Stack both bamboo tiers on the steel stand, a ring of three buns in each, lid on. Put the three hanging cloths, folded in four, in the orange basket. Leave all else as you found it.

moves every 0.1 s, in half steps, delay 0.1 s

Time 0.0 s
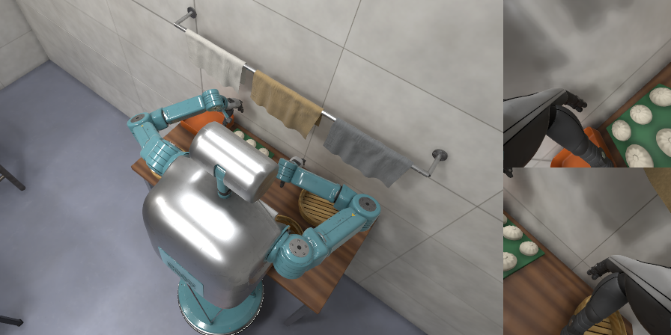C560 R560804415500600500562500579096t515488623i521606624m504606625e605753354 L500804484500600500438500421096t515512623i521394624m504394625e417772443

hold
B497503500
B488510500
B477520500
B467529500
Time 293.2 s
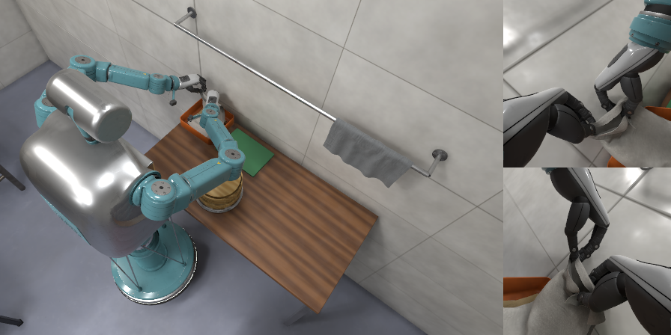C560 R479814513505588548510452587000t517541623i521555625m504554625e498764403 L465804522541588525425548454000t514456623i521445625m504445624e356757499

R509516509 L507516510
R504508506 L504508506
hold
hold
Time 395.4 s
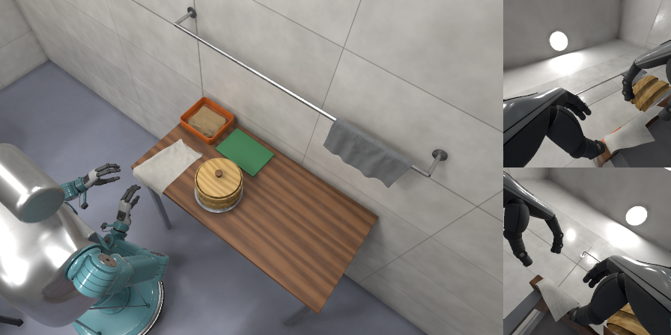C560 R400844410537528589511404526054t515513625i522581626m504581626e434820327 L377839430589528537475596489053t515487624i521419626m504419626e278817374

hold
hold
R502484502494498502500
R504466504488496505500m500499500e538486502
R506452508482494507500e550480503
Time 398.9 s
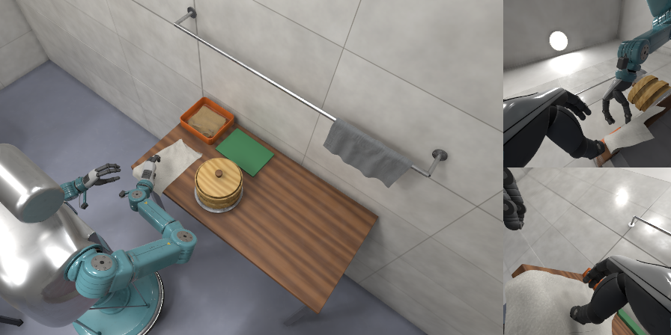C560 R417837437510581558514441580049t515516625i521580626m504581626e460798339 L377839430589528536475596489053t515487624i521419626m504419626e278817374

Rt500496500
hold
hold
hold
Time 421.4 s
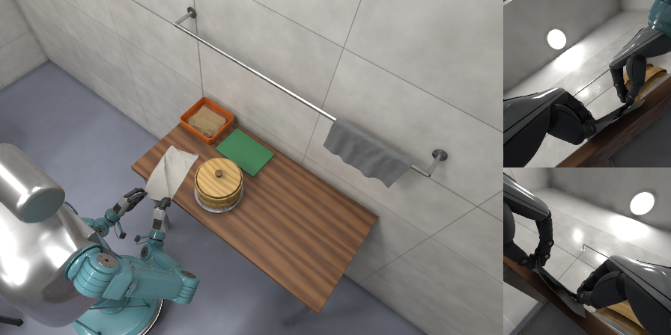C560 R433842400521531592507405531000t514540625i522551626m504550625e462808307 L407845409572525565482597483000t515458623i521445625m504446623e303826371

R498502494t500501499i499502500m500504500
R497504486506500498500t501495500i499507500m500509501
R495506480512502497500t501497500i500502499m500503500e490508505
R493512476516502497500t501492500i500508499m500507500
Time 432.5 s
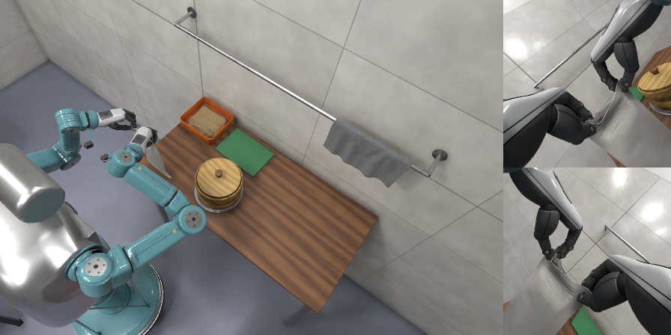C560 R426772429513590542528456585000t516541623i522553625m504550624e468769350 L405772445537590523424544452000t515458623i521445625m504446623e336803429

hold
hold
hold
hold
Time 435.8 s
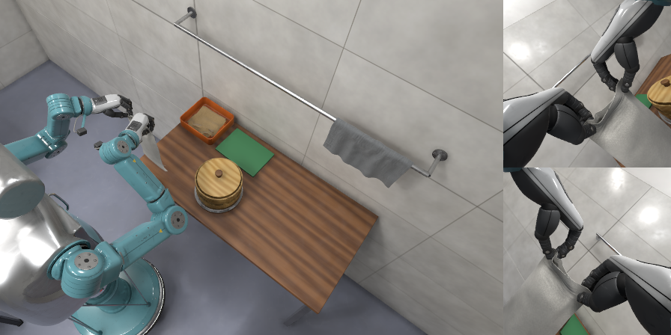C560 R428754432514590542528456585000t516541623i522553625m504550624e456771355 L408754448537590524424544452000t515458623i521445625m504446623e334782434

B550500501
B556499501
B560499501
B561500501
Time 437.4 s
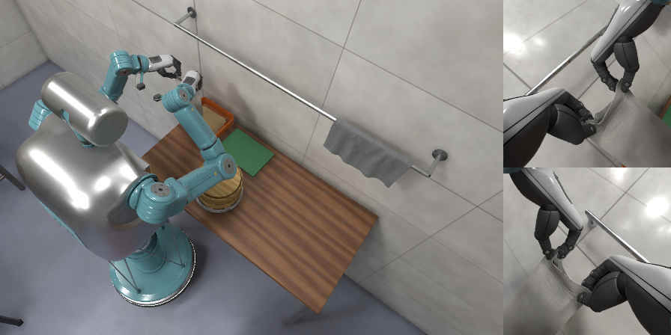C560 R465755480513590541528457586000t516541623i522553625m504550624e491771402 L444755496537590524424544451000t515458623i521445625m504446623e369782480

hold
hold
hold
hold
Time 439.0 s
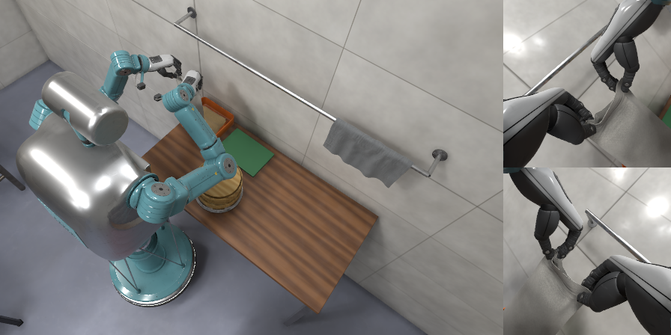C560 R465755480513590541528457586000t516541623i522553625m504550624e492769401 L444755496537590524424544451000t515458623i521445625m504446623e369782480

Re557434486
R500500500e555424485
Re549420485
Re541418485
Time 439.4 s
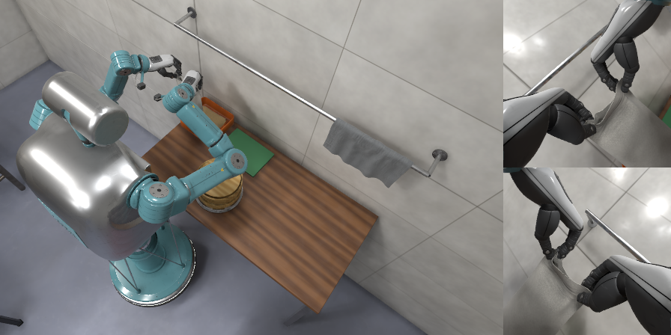C560 R465755480514590541528456586000t516541623i522553625m504550624e504754399 L445755496537590524424544451000t515458623i521445625m504446623e369782480

Re535416484
Re527414484
Re517414487
Re513412485
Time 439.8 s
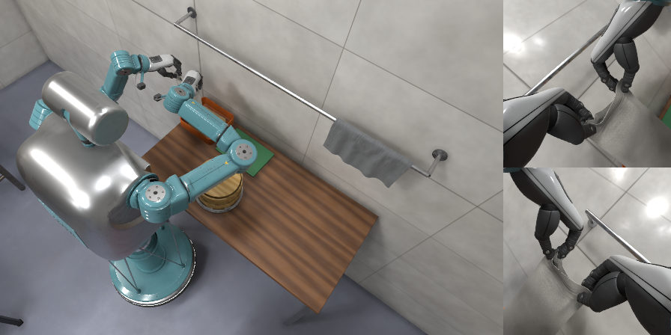C560 R465755480513590541528456586000t516541623i522553625m504550624e509736396 L444755496537590524424544451000t515458623i521445625m504446623e369782480

Re503424490
hold
hold
hold
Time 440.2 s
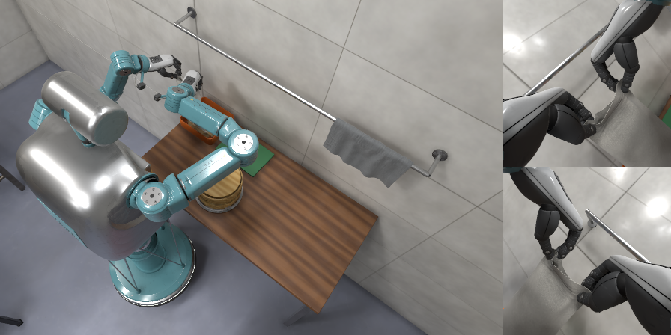C560 R465755480513590541528457586000t516541623i522553625m504550624e510727394 L444755496537590524424544451000t515458623i521445625m504446623e369782480

hold
hold
R506510502 L504506502
R512520505 L508514504
R514532507 L512526503
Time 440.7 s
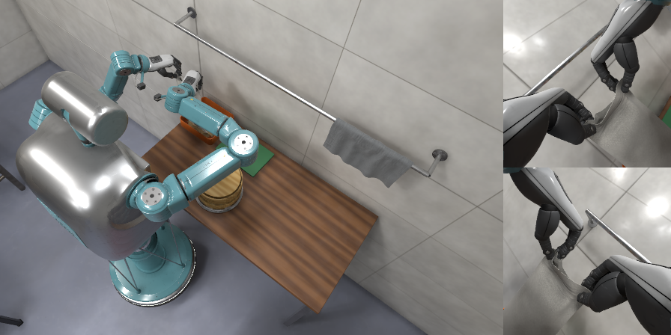C560 R466757481513590541528457586000t516541623i522553625m504550624e511728394 L445756496537590524424544451000t515458623i521445625m504446623e368783479

R512540507e508522494 L512532503
R508546506502498500500e504522496 L508538504
R506548504 L502542500
R502548502502500500500 L500546500502500498500
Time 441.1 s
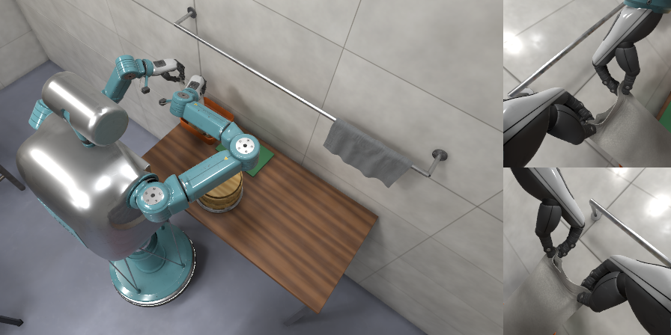C560 R468765482513590542527456586000t516541623i522553625m504550624e512733393 L447763497537590523424544451000t515458623i521445625m504446623e365788476

R500548502502500498500 L500550500
R500546502 L500548502502500498500
R504542504502500500500 L502542504
R513538513504500500500e498520500 L511538513502500498500
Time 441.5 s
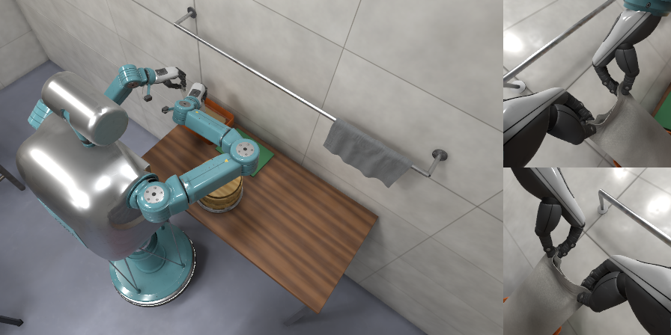C560 R468775483514589543526455585000t516541623i522553625m504550624e511740393 L447773497538589525425545452000t515458623i521445625m504446623e359793471

R519532523 L520534525
R522532529 L522532531502502498500
R522532529502498500500 L522530531502502496500
R520532527504498498500 L522532529502502496500
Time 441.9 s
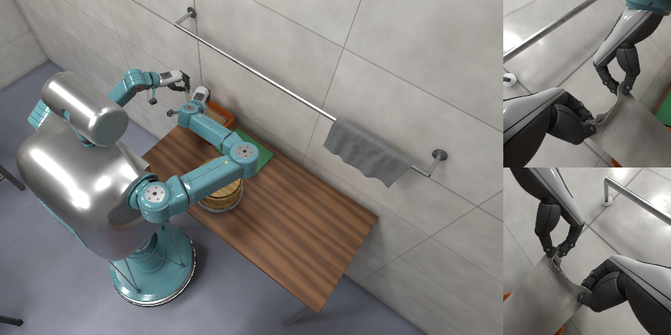C560 R473783488514588545526453584000t516541623i522553625m504550624e511744393 L452781503540588525425547453000t515458623i521445625m504446623e358794469

R520530525504496498500 L522532527502504496500
R517528523504496500500 L520530525
R517526519504498500500 L515526523502502498500
R513520515 L513520517502502498500
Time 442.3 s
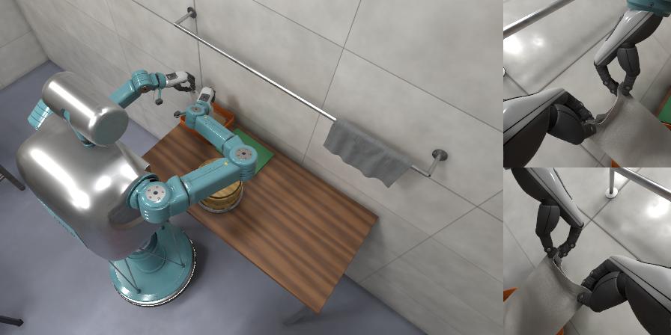C560 R476788493514587547524451584000t516541623i522553625m504550624e510748393 L456787508542587525425549455000t515458623i521445625m504446623e358795469

R509514511502498500500 L509514511
R504506508 L504508506
R502502502
L500500500
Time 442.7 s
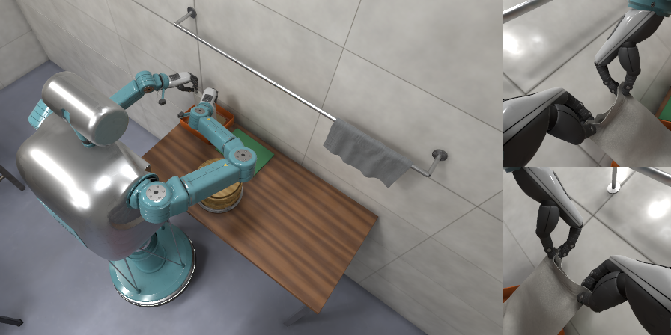C560 R478791495513587548523450583000t516541623i522553625m504550624e510749393 L457789510543587525425550456000t515458623i521445625m504446623e358795469

hold
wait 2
R504506504e498496504 L504506506
R509514509 L509514511500502498500
R513522517502498500500 L513522517
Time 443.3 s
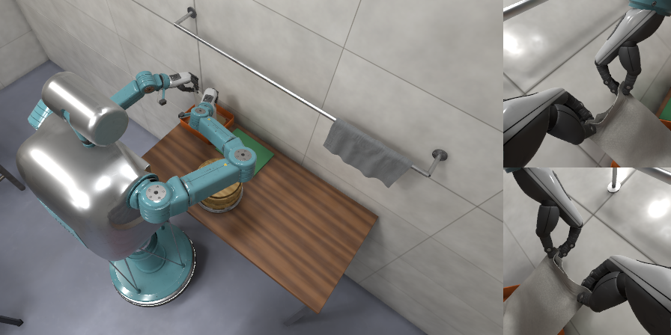C560 R479792496513587548523450583000t516541623i522553625m504550624e509749393 L458790511543586525425550456000t515458623i521445625m504446623e358795469

R515528521 L515528521502502498500
R515530521504498498500 L517530523
R515528521 L517530523502500498500
R515530519 L517530521502500498500
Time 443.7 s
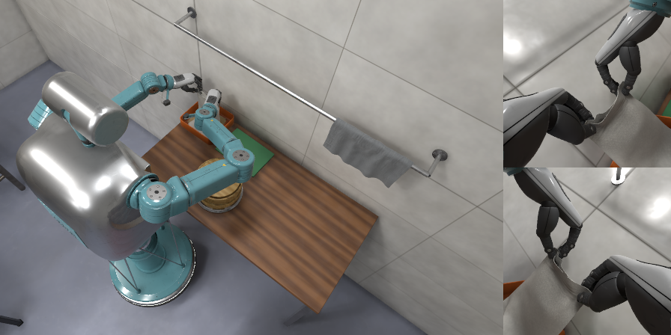C560 R482799501513585550521448583000t516541623i522553625m504550624e507754394 L462797517545586526426552457000t515458623i521445625m504446623e360795469

R517530519502500500500 L515532521502502498500
R517532521502498500500 L515534521
R515534523502498500500e485514511 L515534523500502498500
R515534521502498500500 L515534521
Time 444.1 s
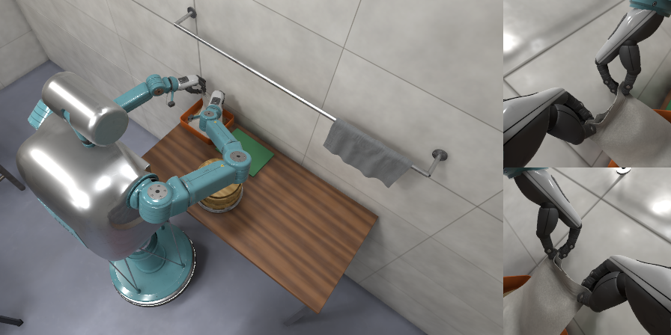C560 R486805505513585551521447582000t516541623i522553625m504550624e504757396 L465804521546585526426553459000t515458623i521445625m504446623e362794469

R513532517500498500500 L513534517500502500500
R509526509494498502500 L509528509498502504500
R500520500488498503500 L502520500495502510500
R492514493486498503500 L493516490493502514500
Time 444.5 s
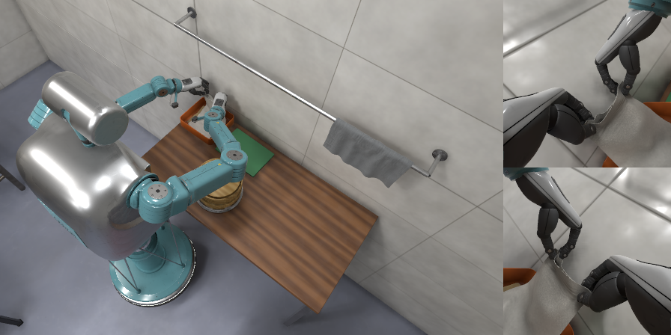C560 R487811507511587548520451585000t516541623i522553625m504550624e502758398 L467810523544587523423549459000t515458623i521445625m504446623e364793471

R487510485484498503500 L489512483491502515500
R487510483482498505500 L487510481491502517500
R487512481480498505500 L487512481491502517500
R485516483480498503500 L487516483491502517500
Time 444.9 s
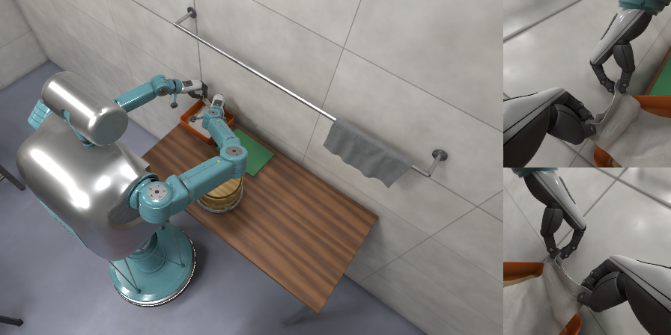C560 R484813503508593537520462590000t516541623i522553625m504550624e503754400 L464813519533593517418538457000t515457623i521445625m504446623e363792472

R487516483482498503500 L487518483491502517500
R487518485482500503500 L487518485493502516500
R487518485482500505500e493476514 L489520483493502516500
R485520485480498505500e491478517 L489522483491500519500
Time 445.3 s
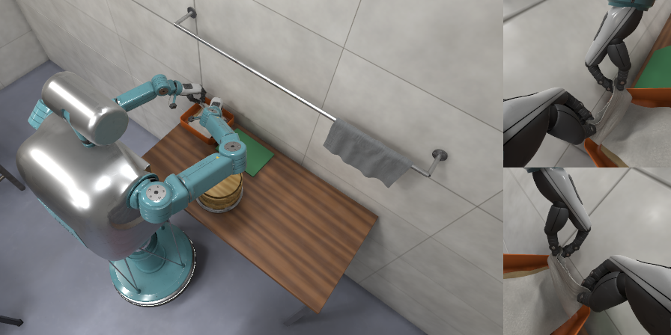C560 R481818499505597524520475595000t516541623i522553625m504550624e502750402 L461817515522597511413525457000t515458623i521445625m504446623e364791473

R487518487480498503500e491484515 L489522483491500519500
R487522487482498503500e489490515 L489522485491502517500
R489524487482500503500 L489524487491500517500
R489524487482500503500 L489526485491500517500
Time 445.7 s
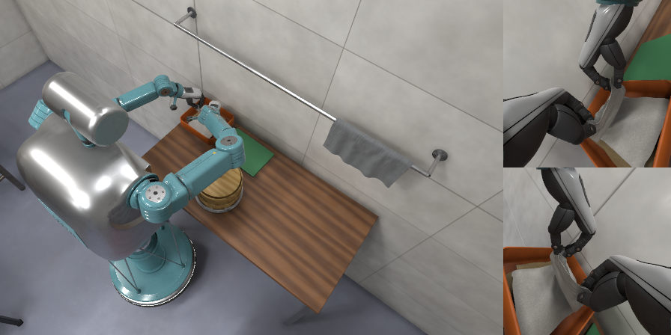C560 R479822496502599511520489597000t516541623i522553625m504550624e499747405 L458822511510599505411511456000t515458623i521445625m504446623e366790473

R489526487482500505500 L491528485491500517500
R489528489482500505500 L491528485493500516500
R489528489480500503500 L489528485493500516500
R489526489482500503500 L489528485493500514500
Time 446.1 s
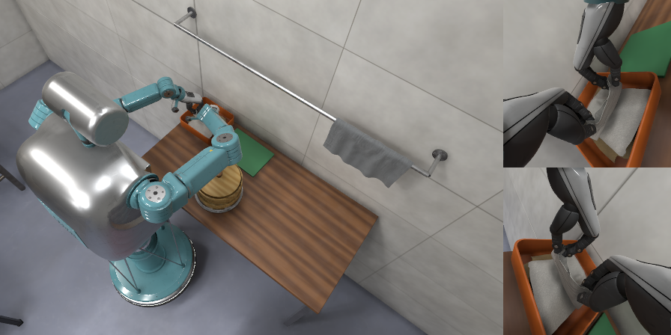C560 R476829493499600496520504598000t516541623i522553625m504550624e496748408 L455829507496600498411496455000t515457623i521445625m504446623e368790473

R491524489484500503500 L491524487493500512500
R493520490488500503500 L493520488495500510500
R496514494492500500500 L496514492496500508500
L496508496
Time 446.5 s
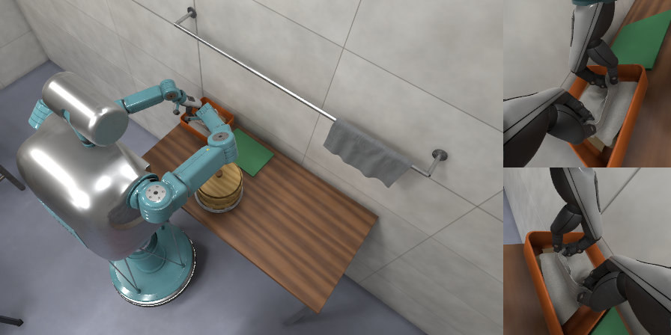C560 R474832491498599489519512597000t516541623i522553625m504550624e493750410 L454832505490599495411489456000t515457623i521445625m504446623e370790472

hold
R500500500
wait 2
Rt501514494i498488495m500497498 Lt502488495i499511495
Rt500507498i499495498m500501500 Lt501495498i499505498m500499500
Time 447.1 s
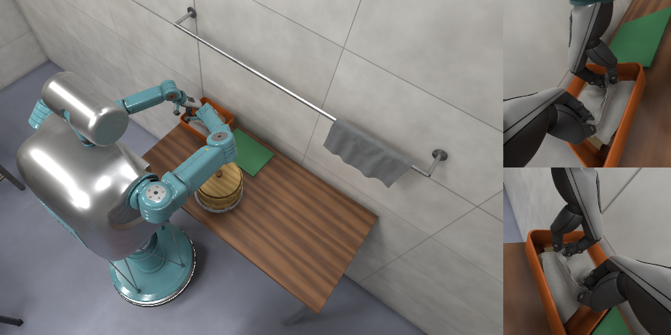C560 R474833491498599488520512597000t516541623i521553625m504550624e493750410 L453833505489599495411488456000t515458623i521445625m504446623e370790472

Rt500497500i500503499m500507501 Lt500504501i500499500m500496502
Rt500494501i500505500m500508501 Lt500508502i500496501m500495502
Rt500493501i500505500m500507501 Lt500509502i500496500
Lt500506501
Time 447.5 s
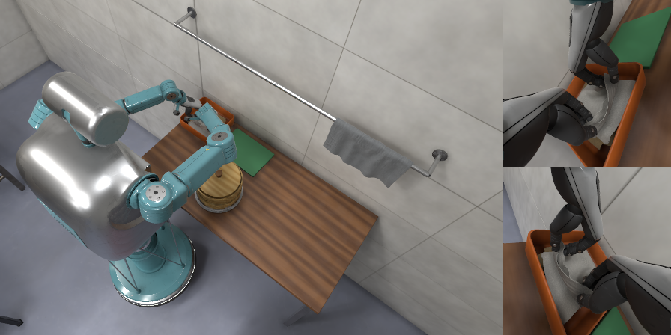C560 R474833490498599488520512597006t515536624i521558625m504558625e493750410 L453833505489599495411488456007t515464624i521442626m504442625e370790472

Rt500495500i500504500m500504500 Lt500505500i500496500m500496500
Rt500497500
R500500498t500495500i500505500m500505500 L498500498t500504500i500496500m500495500
R500500496i500504500 L496500498t500504500i500496500m500496500
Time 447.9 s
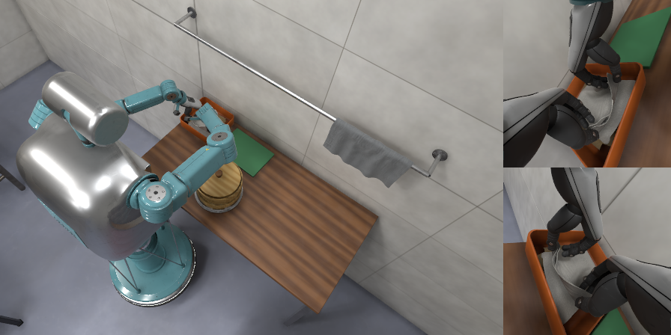C560 R474833490498599488520512597015t515532624i521562625m504562625e493750410 L453833505489599495411488456016t515469624i521438625m504438625e369790472

R500500494t500495500i500505500m500505500 L496500498t500505500i500495500m500495500
R500498494i500504500 L496496498
R498494496 L496492496
R498488496 L496490496
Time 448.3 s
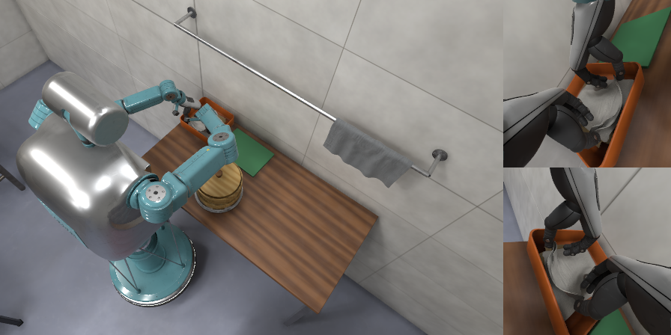C560 R474832489498599488520512597025t515527624i521567625m504567625e494750409 L452832504489599495411488456025t515473624i521433625m504433625e368790472

R498484496 L496486498
R500480496 L496480498
R500474496t500498500i500501500m500501500e508476498 L498472500t500501500i500499500m500499500
R500468498 L498468500
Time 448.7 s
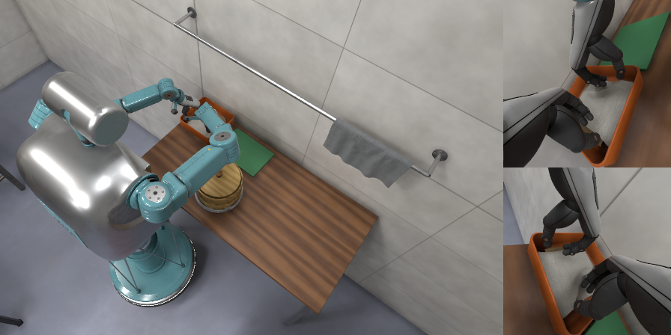C560 R474828488498599488520512597026t515527624i521567625m504567625e496746409 L451828504489599495411488456025t515473624i521433625m504433625e368790473

R500462500t500498500i500502500m500502500 L500462500t500502500i500498500m500498500
R500460500 L500460500
R500460502t500498500i500502500m500502500 L502460502t501503500i500498500m500498500
R500466502 L502466500
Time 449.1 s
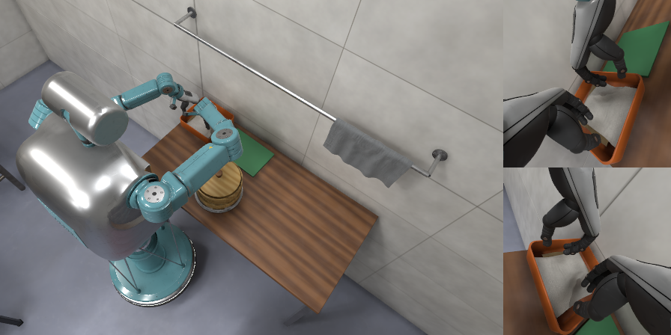C560 R474820488498599488520512597030t515525624i521569625m504569625e497741408 L451819504490599495411488456029t515475624i521431625m504431625e369787475

R500476500 L500478500
L500490500
hold
hold
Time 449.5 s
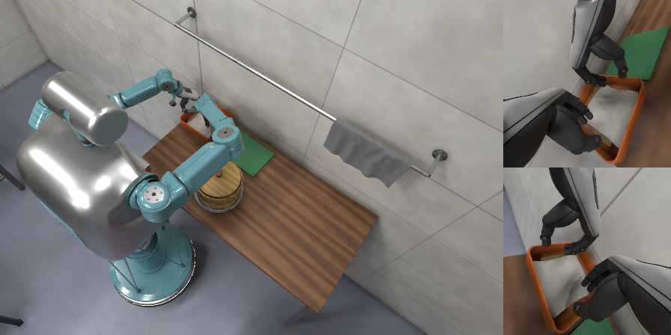C560 R474817488498599488520512597032t515524624i521570625m504570625e498740408 L451817504489599495411488456032t515477624i521430625m504430625e369786476

R498478496506502500500m500501500 L498482496502500496500i500499500m500499500
R495454488514504497500t500498500i500501500m500502500e523464481 L496460492505500490500t500501500i500498500m500498500
R499430478522506495500 L493440486509500483500
R500418470526508494500i500502500 L493430482511500479500t500502500
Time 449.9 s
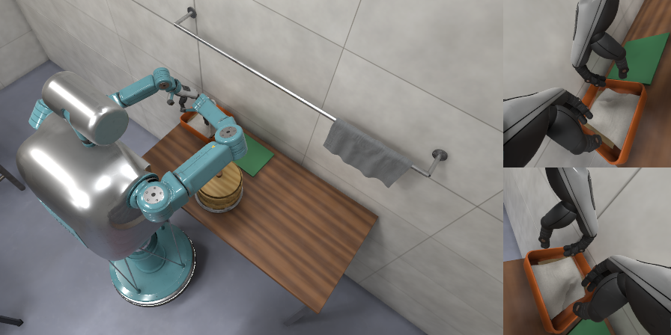C560 R473808486500600497522503597034t515522624i521571625m504572625e502734404 L451809503496600498411496455034t515477624i521429625m504428625e366787476

R504416466528508494500 L495428480511500477500i500499500
R510424463526508492500t501499500m500501500 L497428480509500479500i500499500m500499500
R520432459524508493500e535468448 L501430478507502484500
R529434452520510493500t500499500i500501500 L505430476507502486500t500501500i500499500
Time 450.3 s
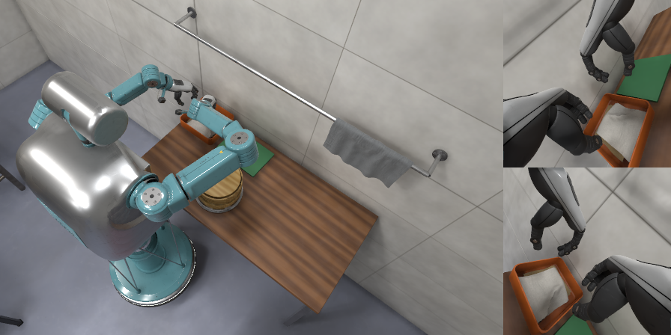C560 R477789478506598519528480594036t515521624i521572625m504573625e511727393 L451792498513599506411514456036t515479624i521427626m504427625e363787477

R543436443518510493500 L510430471505502488500
R552440437518510493500t500499500i500501500m500501500 L514432467505502488500t500501500i500499500m500499500
R560446432518510493500 L516436465505502488500
R562450430518510493500t500498500i500501500e532488402 L518438465507502488500t500501500i500499500
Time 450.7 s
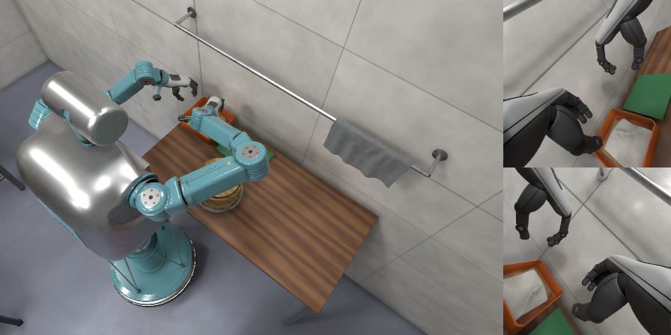C560 R488777465513594531534466588038t515521624i521573625m504574625e519723376 L454777491522597510412524458038t515479624i521426626m504426625e367785478

R562458430518510493500e526494398 L520444465507502488500
R560464434518510493500e522506396 L520450463505502488500
R552476439517508491500e512516405 L520458463509502485500
R547484443519504489500 L520462463513504483500
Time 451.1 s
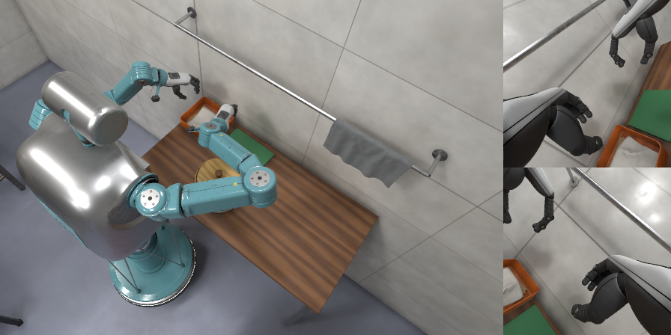C560 R501770452521588543536452580040t515519624i521574625m504574625e524724354 L459767484532593516415536462039t515480624i521426626m504426625e373783478

R541490447519502487500 L518466463517504481500
R539494450519500487500 L518470461519502479500
R537496452519498485500 L520474459521502479500
R537496454519496485500 L522474459523502479500
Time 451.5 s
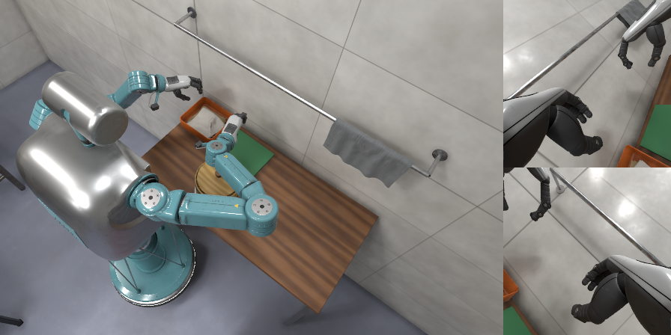C560 R508768443528579554531439573040t515519624i521574625m504574625e523731335 L463761477544586526420551468039t515480624i521426626m504426625e376785475

R535496454519496485500 L522476459523502479500
R535496456519498485500 L522478459523504479500e502504496
R533498458519498485500 L522482459521504479500e498496504
R530498460519498485500 L522486459521502479500e502502496
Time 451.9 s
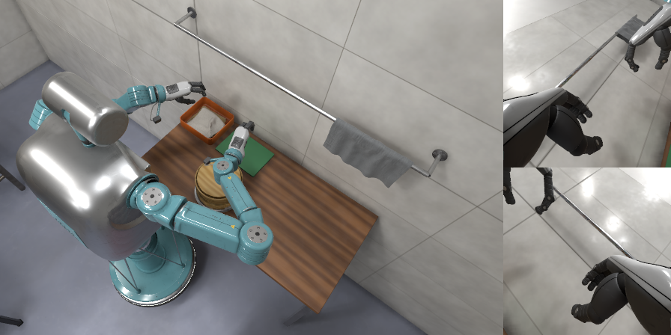C560 R516766433535567565522426564040t515519624i521574625m504574625e517736319 L468756468557572539429567480039t515480624i521426626m504426625e377786473

R526500462517498487500 L522492461519502481500
R524502468515498487500 L520494463517504483500
R519502477513498489500 L516498473515502487500
R511500485510498493500 L513500481511502489500
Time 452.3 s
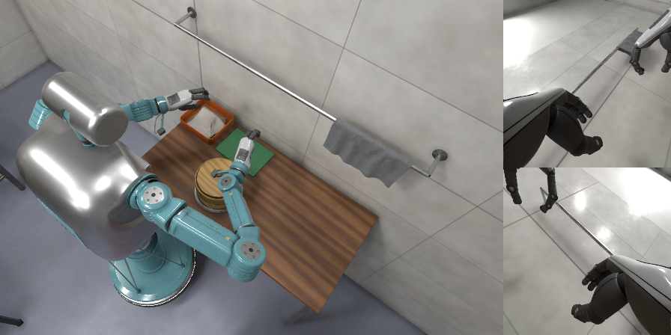C560 R521766427540556573514418555040t515519624i521574625m504574625e512737310 L472754461566559546438578490039t515480624i521426626m504426625e378789470

R506500492 L507500490
R502500498502500498500 L502500496
R500500500
hold
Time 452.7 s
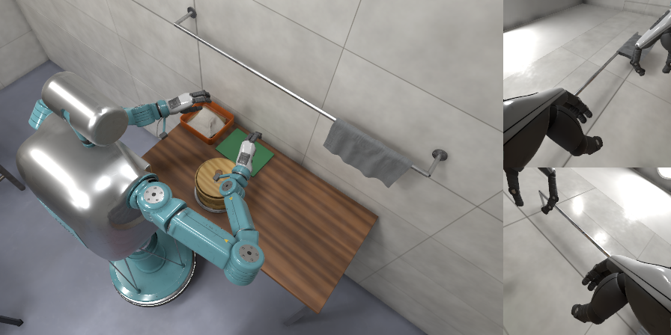C560 R522766426540554574513416553040t515519624i521574625m504574625e512737309 L473754460568556547440579493039t515480624i521426626m504426625e378790469

hold
Le499486516
Le499464542
Le500444558
